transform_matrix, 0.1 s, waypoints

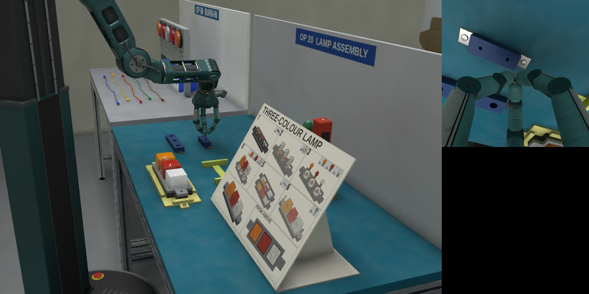R 334 342 68, 0 1 -100, 49 -87 -1, 5, tips 0 -11 152, 9 5 152, -9 5 152. Base. Camera 839 -1211 608, -26 90 -35, 96 28 1
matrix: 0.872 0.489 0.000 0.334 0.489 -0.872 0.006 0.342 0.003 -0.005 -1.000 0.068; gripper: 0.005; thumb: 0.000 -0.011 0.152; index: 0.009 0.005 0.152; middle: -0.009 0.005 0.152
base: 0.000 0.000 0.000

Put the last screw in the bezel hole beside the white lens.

matrix: 0.937 0.350 -0.005 0.344 0.350 -0.937 0.006 0.272 -0.003 -0.008 -1.000 0.094; gripper: 0.000; thumb: 0.000 -0.007 0.150; index: 0.004 0.002 0.149; middle: -0.003 0.002 0.149
